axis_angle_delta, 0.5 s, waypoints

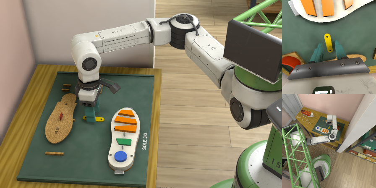R 537 -455 37, 0 1 -100, 79 61 1, 40. Base. Camera 1080 375 939, -52 -57 -64, -73 68 -1

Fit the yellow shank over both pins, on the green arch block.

position: 0.0 0.0 -1.3; rotation: -0.63 -0.33 0.70 0.4; gripper: 1.7
base: -0.1 0.0 0.0
